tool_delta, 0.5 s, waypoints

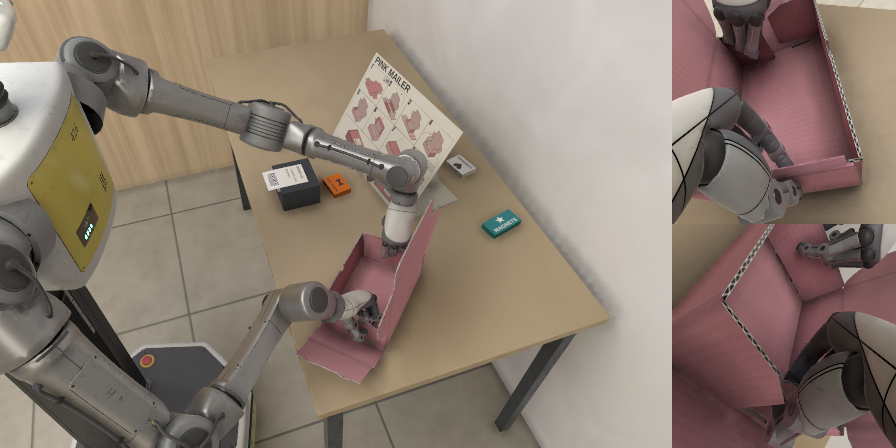R 76 1049 592, 40 87 -28, 59 -1 81, 0, tips 18 41 122, 20 55 122, 7 50 65, -11 47 60. L 129 1031 816, -6 98 18, 12 -17 98, 1, tips 17 -39 133, 19 -63 132, 7 -49 68, -11 -47 60. Base. Camera 1884, 0 75 66, 100 0 0

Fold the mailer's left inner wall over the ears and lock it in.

R500488510497502494500t504530485i506477482m500499502r500500500 L512489503500501499499t505462480i503525487m500500500r500501500 B500500500
